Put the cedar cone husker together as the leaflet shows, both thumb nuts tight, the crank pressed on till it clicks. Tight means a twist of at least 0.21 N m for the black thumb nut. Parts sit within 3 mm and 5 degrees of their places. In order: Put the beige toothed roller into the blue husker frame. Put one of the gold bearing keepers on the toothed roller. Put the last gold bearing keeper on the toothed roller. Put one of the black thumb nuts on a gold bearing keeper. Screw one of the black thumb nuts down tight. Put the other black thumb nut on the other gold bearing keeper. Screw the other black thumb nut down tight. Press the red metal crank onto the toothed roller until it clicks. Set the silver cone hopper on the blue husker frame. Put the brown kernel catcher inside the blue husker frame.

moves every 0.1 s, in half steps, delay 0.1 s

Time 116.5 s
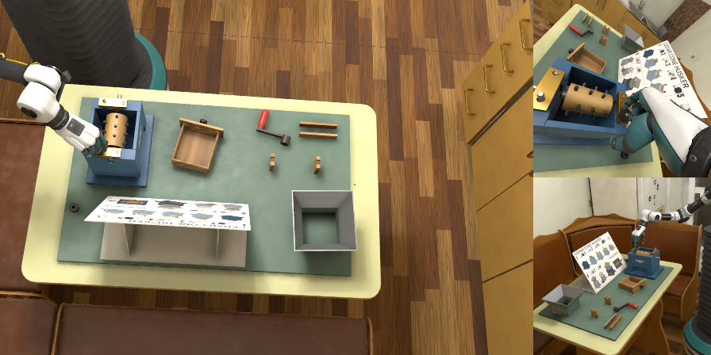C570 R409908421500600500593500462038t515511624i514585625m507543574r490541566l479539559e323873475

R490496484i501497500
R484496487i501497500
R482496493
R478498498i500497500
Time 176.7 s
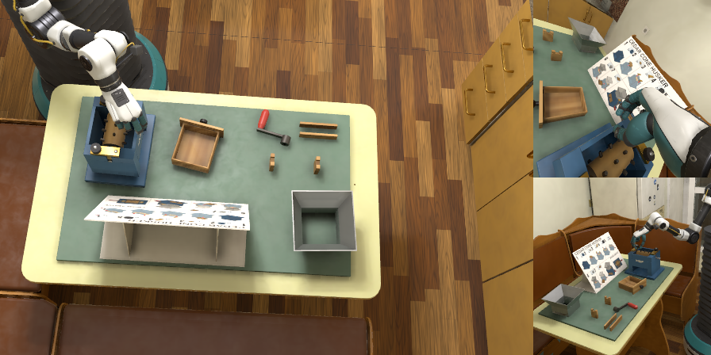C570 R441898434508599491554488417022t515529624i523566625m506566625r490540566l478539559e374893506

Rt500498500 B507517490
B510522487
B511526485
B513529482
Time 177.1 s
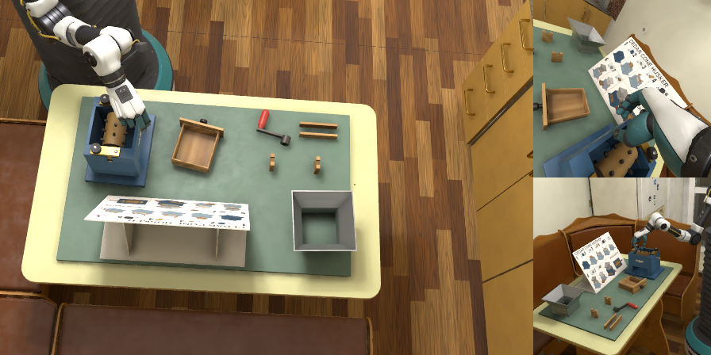C570 R443898437508599491552488415025t515527624i523567625m506567625r490540566l478539560e378893510

B514533480
B516537478
B518542475
B520545473
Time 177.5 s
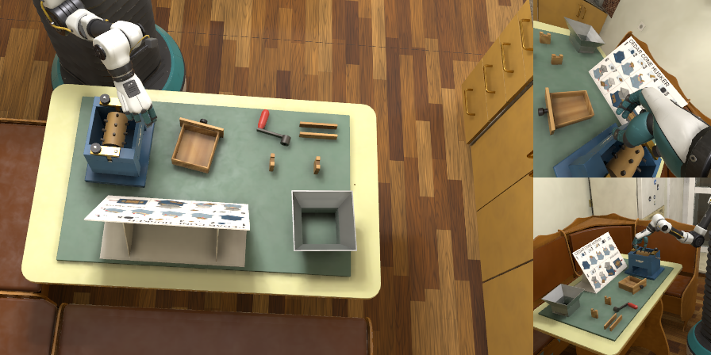C570 R448898441508599490547488413025t515527624i523567625m506567625r490540566l478539560e386893517

B522549471
B523552470
B524554468
B526557466
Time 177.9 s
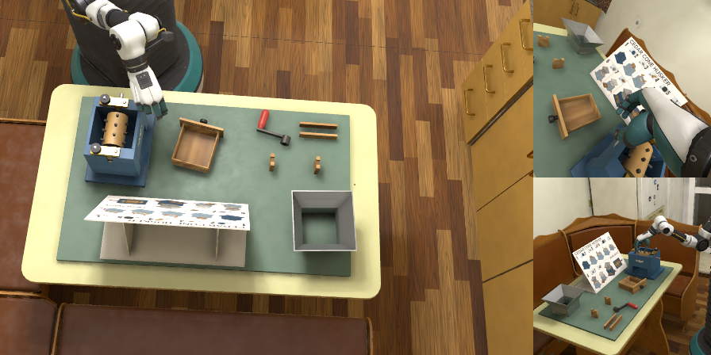C570 R455898447507599490540488409025t515527624i523567625m506567625r490540566l478539560e399893527

B527559464
B528562463
B529564462
B530566460
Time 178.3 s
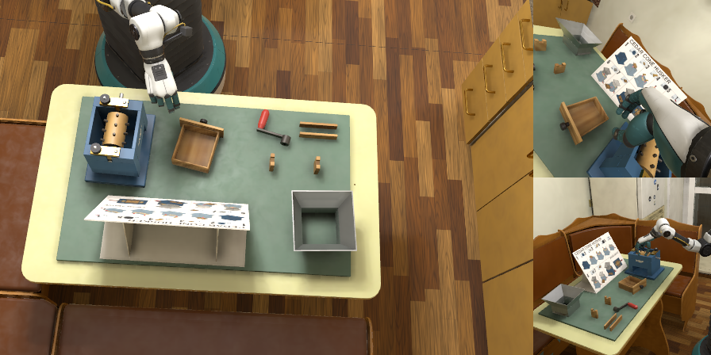C570 R465898452506599489530488405025t515527624i523567625m506567625r490540566l478539560e417893538

B532569458
B532570458
B532571458
B533572457
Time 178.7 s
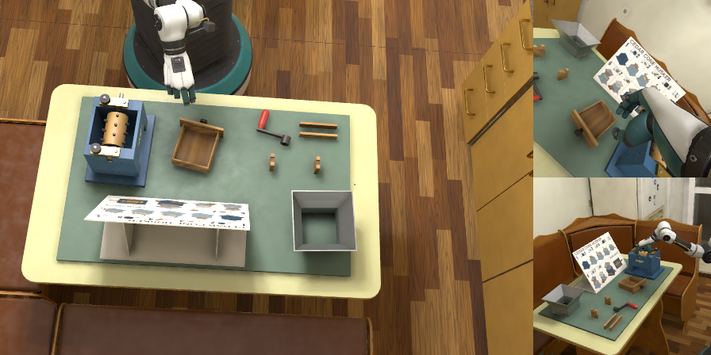C570 R476898458504599488519488402025t515527624i523567625m506567625r490540566l478539560e438893548

B533571457
B533572457
B533573456
B534573456
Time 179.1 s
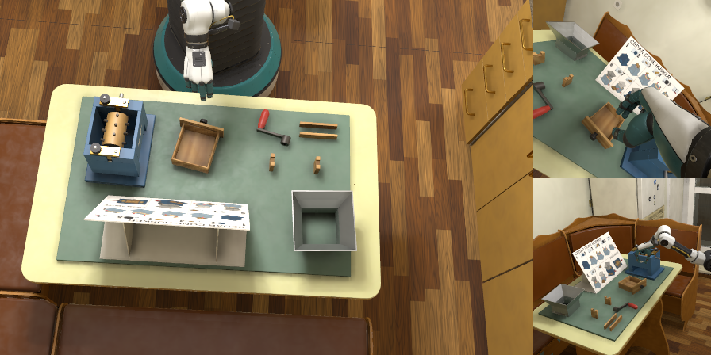C570 R489898462503599488506488401025t515527624i523567625m506567625r490540566l478539560e462893557

B534573456
B533571457
B532571457
B532569459
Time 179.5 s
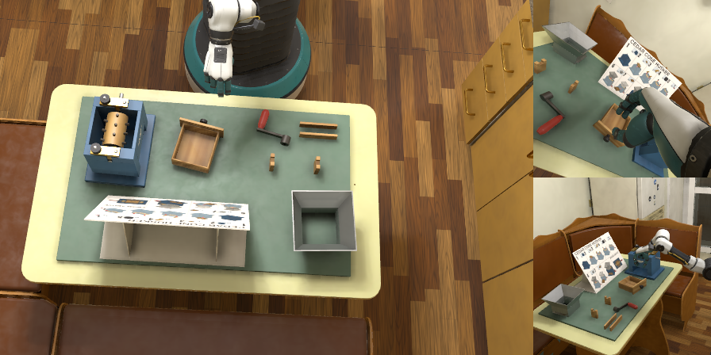C570 R502898465501599488494488401025t515527624i523567625m506567625r490540566l478539560e488893562

B531569459
B530567460
B530566461
B529563462
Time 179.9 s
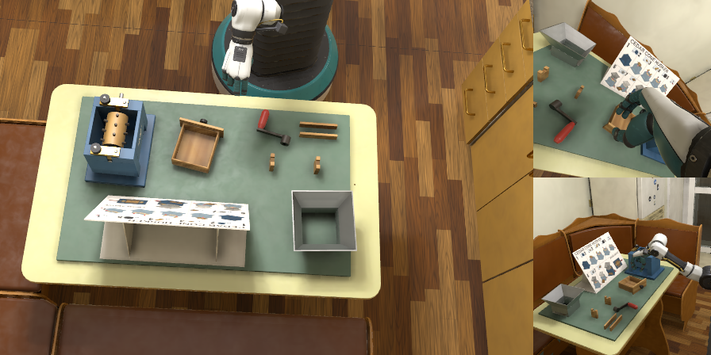C570 R514898466500599488482488402025t515527624i523567625m506567625r490540566l478539560e512893564

B527560464
B526558465
B525555467
B524553468
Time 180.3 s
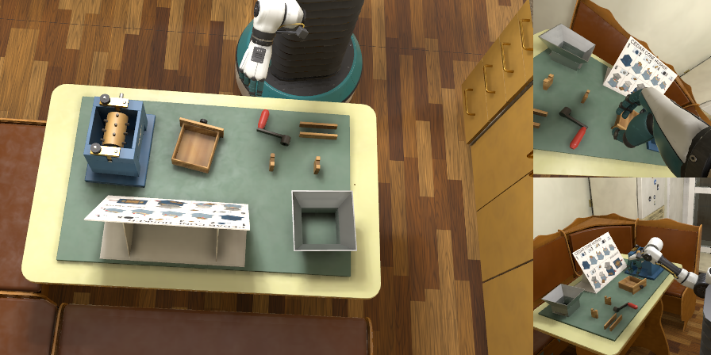C570 R526898465499599488473488405025t515527624i523567625m506567625r490540566l478539560e533893563

B522550470
B521546473
B519542475
B517539477
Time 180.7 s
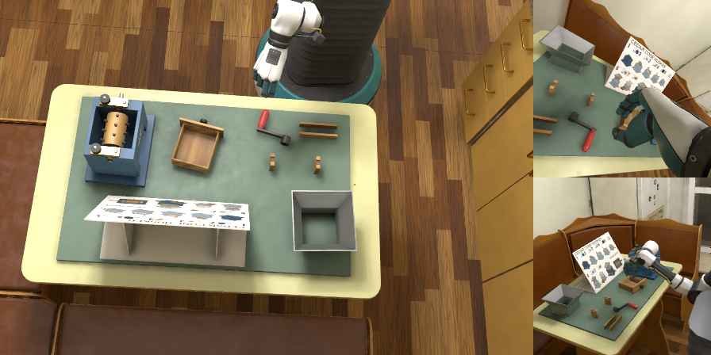C570 R535898464497599488465488407025t515527624i523567625m506567625r490540566l478539560e551893561

B515535479
B514532481
B511527484
B509522487
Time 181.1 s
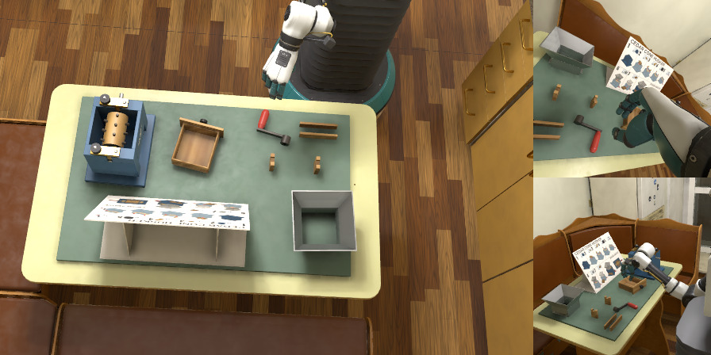C570 R541898463497599488459488409025t515527624i523567625m506567625r490540566l478539560e563893559

B508518489
B506514492
B504510494
B502505497
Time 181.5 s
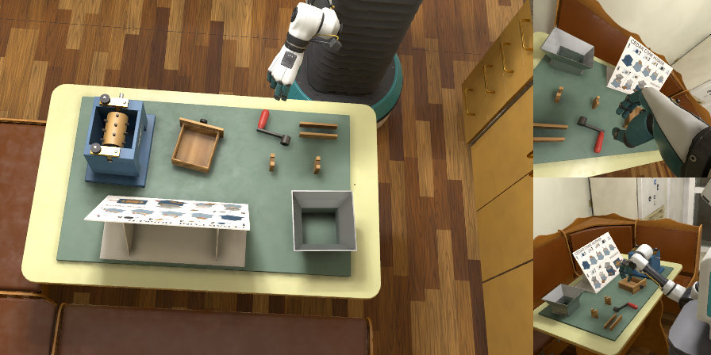C570 R544898462496599488457488411025t515527624i523567625m506567625r490540566l478539560e570893557

hold
hold
hold
hold
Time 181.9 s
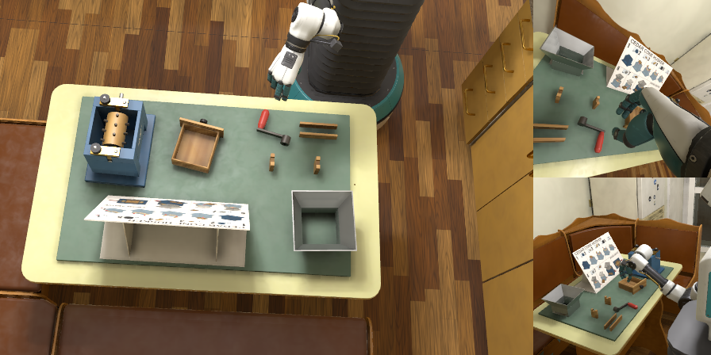C570 R544898462496599488456488411025t515527624i523567625m506567625r490540566l478539560e571893557

hold
R498522490503496500500
R489550478507494498500
R483574471509490495500
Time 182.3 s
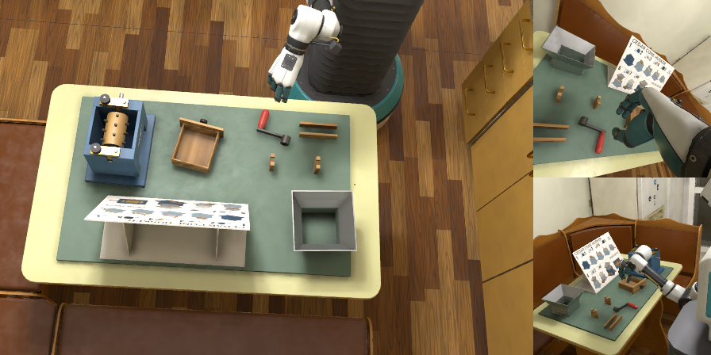C570 R544901461497599490458489410025t515527624i523567625m506567625r490540566l478539560e571893557

R481580469509488495500
R480588471509488495500
R481592472509488495500
R485590477508490493500
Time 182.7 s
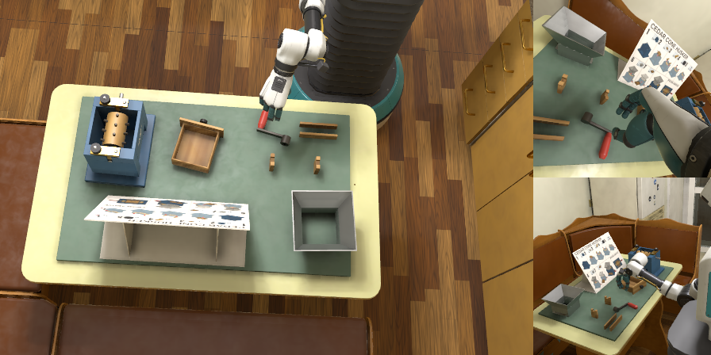C570 R540919455501600497465498406025t515527624i523567625m506567625r490540566l478539560e567891554

R490586484507490495500
R495574491505494497500
R498558499
R503532503500498500500
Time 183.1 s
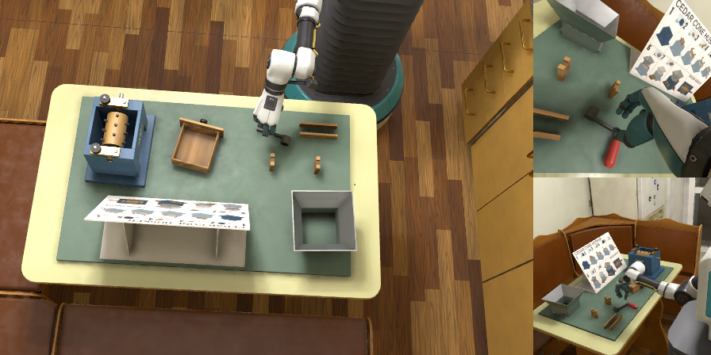C570 R538936452505600503470504405025t515527624i523567625m506567625r490540566l478539560e566888550

hold
hold
hold
hold
hold
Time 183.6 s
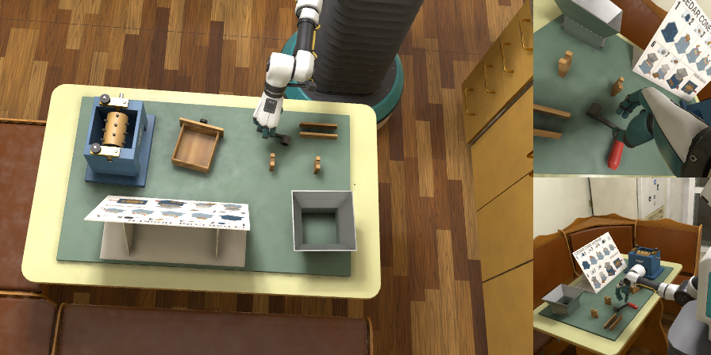C570 R538939452505600503471504404025t515527624i523567625m506567625r490540566l478539560e566889550

hold
R502512501
R500528503498502499500
R500536503
R502530501
R504526501
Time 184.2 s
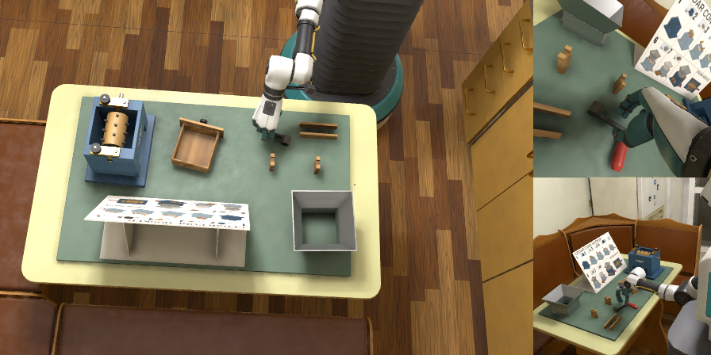C570 R538944452506600502470504405025t515527624i523567625m506567625r490540566l478539560e566888550

R505522504
R502512504
hold
hold
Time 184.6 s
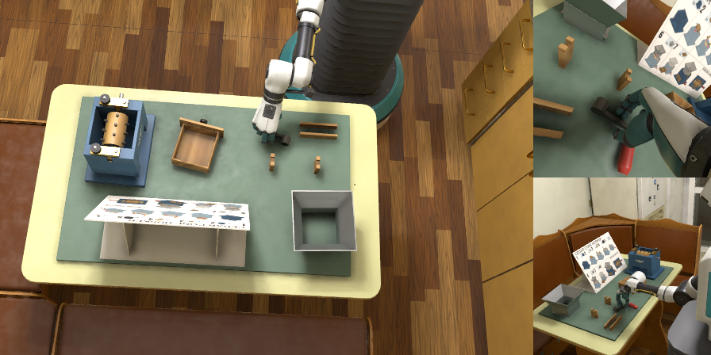C570 R538949452506600502470504405025t515527624i523567625m506567625r490540566l478539560e567888550

R502496501
hold
Rt500505500i500496500m500495500
hold
Rt500505500i500496500m500494500
Rt500504500i500496500m500494500
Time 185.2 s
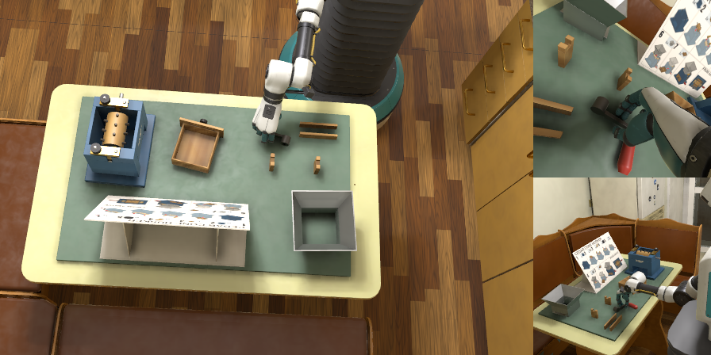C570 R538949452506600502470504405018t515530624i523564625m506563626r490540566l478539560e567888550

Rt500504500i500496500m500494500
Rt500504500i500495500m500494500
Rt500504500i500495500m500494500
Rt500504500i500495500m500499499
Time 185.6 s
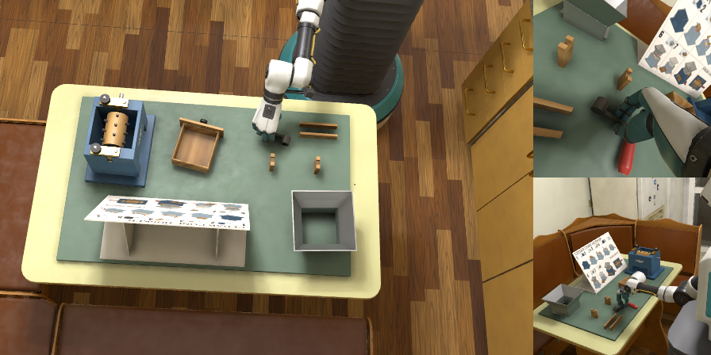C570 R538949452506600502470504405008t515535624i524559625m507557626r490540566l478539560e567888550

Rt500499500i500495500
Rt500502499i500499499m500496498
Rt502521492i498491496m499487495r500500499l501500499
Rt505539480i496483492m498480490r500500497l501500497
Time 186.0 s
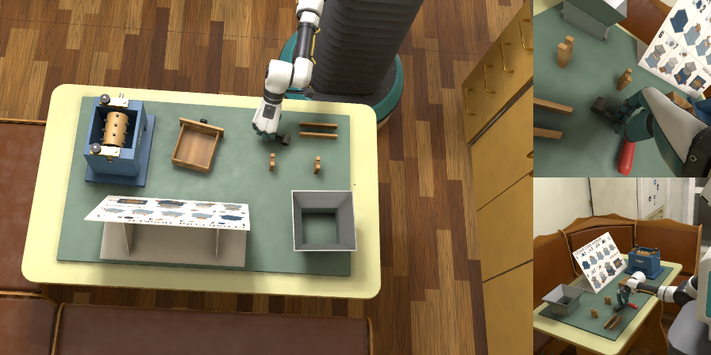C570 R538949452506600502470504405005t515535625i524555625m507555625r490540566l478539559e567888550

Rt508548468i495477487m497475484
Ri495477488r500500497l501500497
R502492501t508546469r500500497
R502484501l500500498
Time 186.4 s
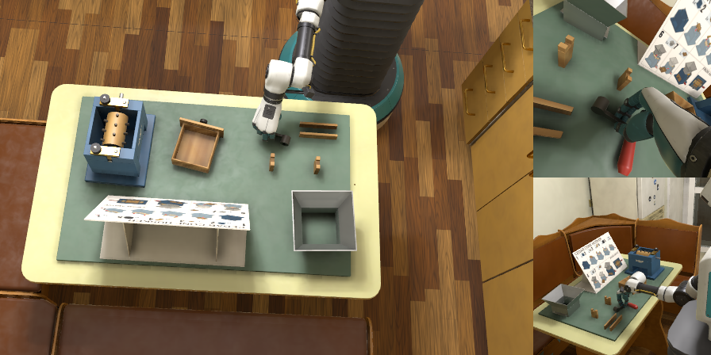C570 R538949452506600502470504405001t515538624i523554625m506554626r490540563l479539556e567888550

R502478501i495476487r500500497l500500498
R502474501
R502478501r500501497l500501498
hold
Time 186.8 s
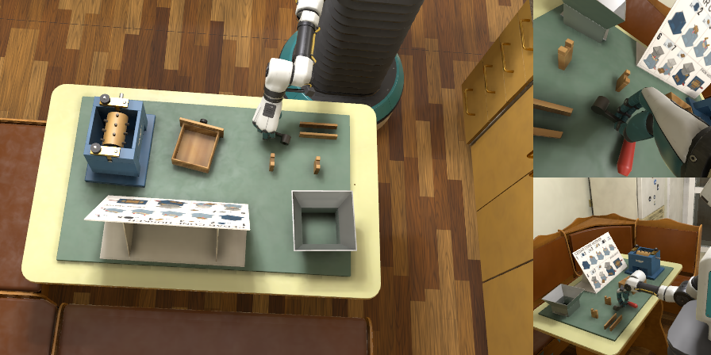C570 R538946452506600502470504405001t515538624i524555625m506554626r490540559l479539554e567889550

hold
Rt507545470r500501498l500501499
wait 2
Rr499502499l500501499
R503492503
